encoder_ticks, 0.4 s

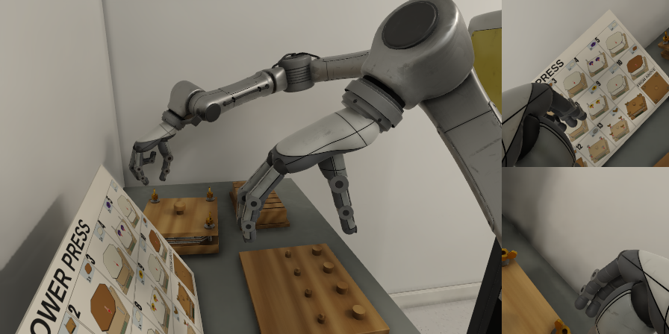R joints 69 50 -75 77 69 -42 26, 817 -247 137, 1 0 -100, 92 39 1, 28, tips 15 28 134, 25 73 135, 7 73 135, -11 44 71. L joints 35 43 -26 145 37 -115 62, 520 218 257, 0 0 -100, -100 0 0, 104, tips 9 10 133, 25 -112 135, 6 -113 135, -11 -113 131. Torso joints 738. Base. Camera 599 571 454, -5 -94 -33, -100 5 2
2828,2615,1192,2920,2833,1570,2343,28,15,28,134,25,73,135,7,73,135,-11,44,71,2441,2540,1754,3692,2472,734,2755,104,9,10,133,25,-112,135,6,-113,135,-11,-113,131,738,0,0,2048

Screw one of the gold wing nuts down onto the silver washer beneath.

2831,2618,1194,2923,2836,1565,2343,29,15,28,134,26,73,136,7,73,135,-11,44,71,2442,2540,1754,3692,2472,734,2755,104,9,10,133,25,-112,135,6,-113,135,-11,-113,131,738,0,0,2048
